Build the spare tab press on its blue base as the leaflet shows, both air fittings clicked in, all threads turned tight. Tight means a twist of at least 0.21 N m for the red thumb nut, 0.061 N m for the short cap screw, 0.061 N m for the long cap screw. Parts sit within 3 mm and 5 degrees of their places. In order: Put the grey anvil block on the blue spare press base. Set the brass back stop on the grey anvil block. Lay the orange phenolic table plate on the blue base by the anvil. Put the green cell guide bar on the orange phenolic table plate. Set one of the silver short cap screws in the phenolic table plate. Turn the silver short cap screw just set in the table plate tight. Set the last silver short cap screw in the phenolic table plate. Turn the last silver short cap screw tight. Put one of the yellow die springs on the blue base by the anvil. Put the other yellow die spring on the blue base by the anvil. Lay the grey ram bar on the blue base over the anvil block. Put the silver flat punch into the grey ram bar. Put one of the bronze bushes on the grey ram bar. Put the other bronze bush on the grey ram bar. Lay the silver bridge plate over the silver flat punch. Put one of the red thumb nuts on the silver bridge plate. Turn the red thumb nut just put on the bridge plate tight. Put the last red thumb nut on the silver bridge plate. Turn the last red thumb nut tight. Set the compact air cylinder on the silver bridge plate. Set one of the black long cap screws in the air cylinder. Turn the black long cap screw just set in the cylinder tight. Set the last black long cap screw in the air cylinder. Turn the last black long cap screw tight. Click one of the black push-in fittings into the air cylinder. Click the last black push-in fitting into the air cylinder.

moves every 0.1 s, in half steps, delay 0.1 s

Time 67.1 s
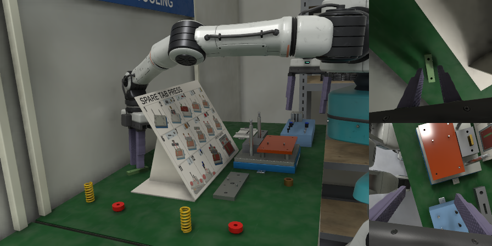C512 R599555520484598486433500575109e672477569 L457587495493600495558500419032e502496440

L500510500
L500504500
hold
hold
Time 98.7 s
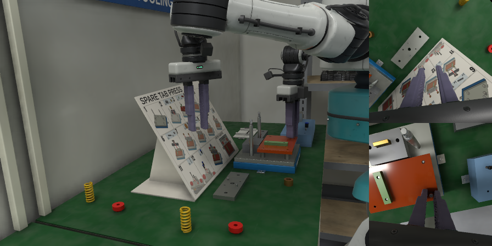C512 R587575513500600500564500577015e638492566 L506550457500600500410500455026e507483382

R500500500500392502500
R500500500500390500500
R500500500500390500500e498488498
R500500500500390500500
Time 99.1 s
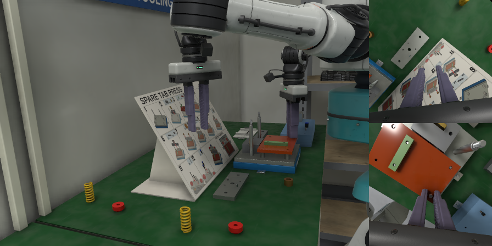C512 R587575513500600499486500599015e638492567 L506550457500600500410500455026e507483382

R500498500500390500500
R500498500500392500500
R500500500500392500500
R500500500500390500500
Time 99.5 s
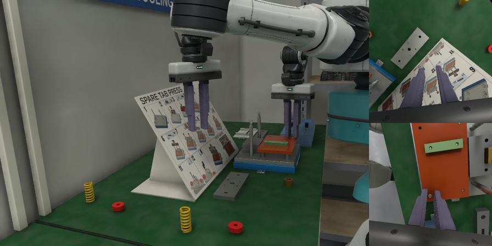C512 R587575513500600500418500557015e638491566 L506550457500600500410500455026e507483382

R500500500500390500500
R500500500500390500500e498492498
R500500500500390500500
R500500500500392500500
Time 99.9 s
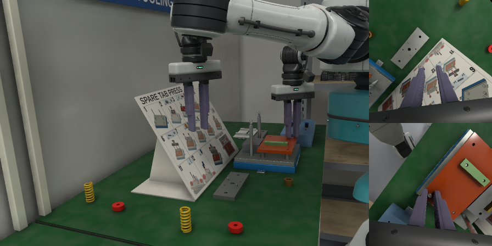C512 R587575513500600500403500478015e637490566 L506550457500600500410500455026e507483382

R500500500500392500500
R500500500500390500500
R500500500500390500500e496492497
R500500500502392500500
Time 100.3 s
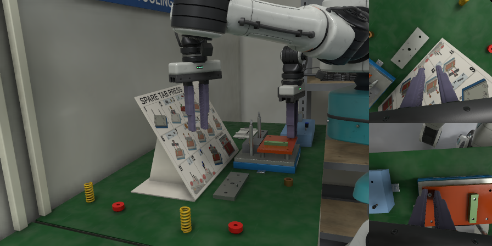C512 R587575513500600500451500413015e637490566 L506550457500600500410500455026e507483382

R500500500502392500500
R500500500500390500500
R500500500500392500500
R500500500500428500500
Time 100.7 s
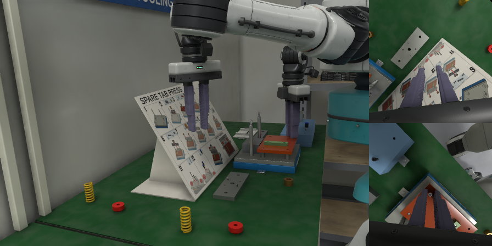C512 R587575513500600501531500405015e637489566 L506550457500600500410500455026e507483382

R500500500500472500500
hold
hold
R500500500500500500485
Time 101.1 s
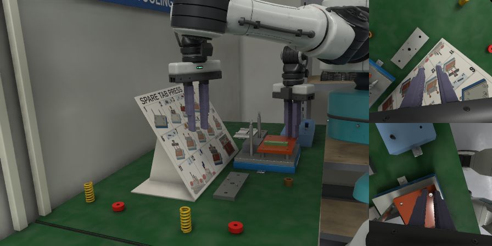C512 R587575513500600500560500420015e637489566 L506550457500600500410500455026e507483382

hold
hold
hold
hold
hold
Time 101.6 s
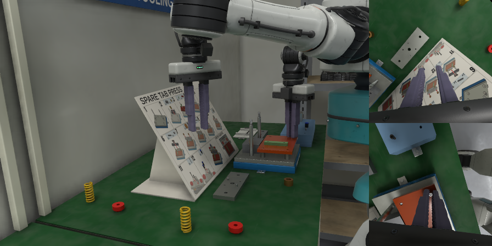C512 R587575513500600500560500420007e637489566 L506550457500600500410500455026e507483382

R500500500500518500500
R500500500500560500500
R500500500500594500500e500496500
R500500500500608500500
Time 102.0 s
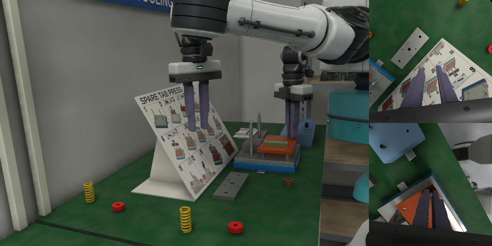C512 R587575513500600500533500406007e637490566 L506550457500600500410500455026e507483382

R500500500500610500500
R502500498500608500500
R502500498498608500500
R500500496498610500500e502500502
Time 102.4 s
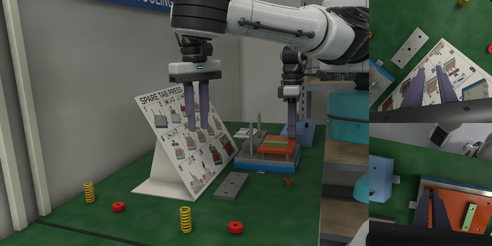C512 R587575514500600501453501412007e637490566 L506550457500600500410500455026e507483382

R500500496498610500500
R500500496498608502500
R500500496498608502500
R499500494498610502500
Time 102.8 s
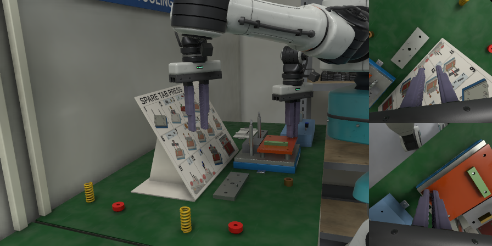C512 R587575514500600501403500475007e637490566 L506550457500600500410500455026e507483382

R497500494498610500500e498500498
R497500494498608502500
R495500495498608502500
R495500495498610502500
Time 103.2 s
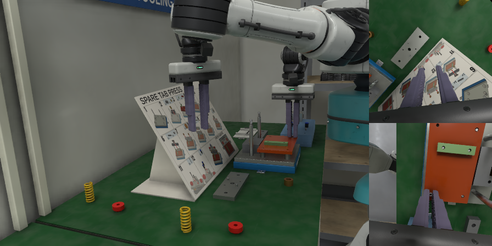C512 R587575514500600501416500554007e637490566 L506550457500600500410500455026e507484382

R495500495498610502500
R494500497498608504500
R494500497500608504500e500500500
R494500497500610502500
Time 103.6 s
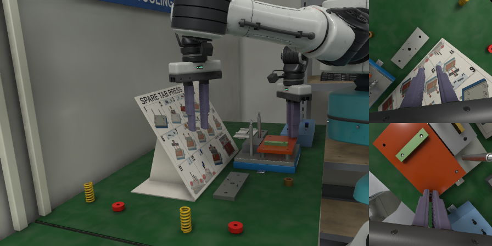C512 R587575514501600500483500599007e638492566 L506550457500600500410500455026e507484382

R494500499500610502500
R494500499500610502500
R494500499500610504500
R494500501500608504500
